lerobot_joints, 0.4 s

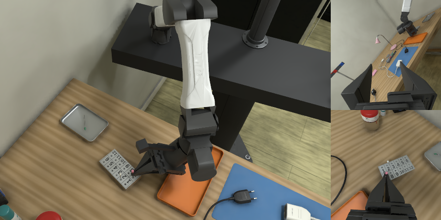R joints 27 46 87 41 129 -98, 528 -222 843, 35 -53 -77, -84 -55 -1, 1. L joints -56 9 136 79 8 7, 287 332 1020, 77 -64 -9, -55 -57 -62, 75. Camera 842 -110 1624, -55 -10 -83, -28 96 7
{"right_j1.pos": 26.7, "right_j2.pos": 45.8, "right_j3.pos": 87.4, "right_j4.pos": 41.1, "right_j5.pos": 129.0, "right_j6.pos": -98.3, "right_grip.pos": 1, "left_j1.pos": -55.6, "left_j2.pos": 8.7, "left_j3.pos": 136.4, "left_j4.pos": 79.3, "left_j5.pos": 7.6, "left_j6.pos": 7.0, "left_grip.pos": 100}

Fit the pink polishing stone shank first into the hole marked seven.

{"right_j1.pos": 26.8, "right_j2.pos": 46.0, "right_j3.pos": 88.1, "right_j4.pos": 39.8, "right_j5.pos": 129.2, "right_j6.pos": -98.3, "right_grip.pos": 23, "left_j1.pos": -55.6, "left_j2.pos": 8.7, "left_j3.pos": 136.4, "left_j4.pos": 79.3, "left_j5.pos": 7.6, "left_j6.pos": 7.0, "left_grip.pos": 100}
